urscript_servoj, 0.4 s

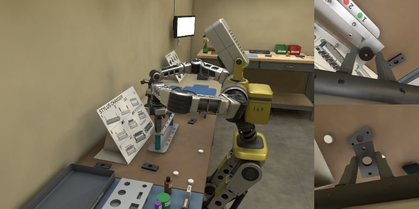R joints 101 35 -108 74 95 -73 43, 579 -226 99, 18 -1 -98, -8 -100 0, 37. L joints 110 47 -107 112 -78 84 -88, 408 183 136, 0 0 -100, -50 86 0, 40. Torso joints 401. Base. Camera 87 1332 707, 26 -90 -35, -96 -27 0
servoj([1.7551, 0.6127, -1.8873, 1.2934, 1.6541, -1.2779, 0.7477]) # right
rq_move(169) # right
servoj([1.9203, 0.8192, -1.8630, 1.9467, -1.3624, 1.4580, -1.5322]) # left
rq_move(163) # left
set_torso([0.401])
set_base([0.000, 0.000, 0.0000])

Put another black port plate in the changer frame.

servoj([1.8351, 0.5639, -1.8319, 1.5350, 1.6561, -1.3664, 1.0034]) # right
rq_move(255) # right
servoj([1.9653, 0.9502, -1.8596, 1.9542, -1.3497, 1.5239, -1.4356]) # left
rq_move(70) # left
set_base([0.000, 0.000, 0.0001])
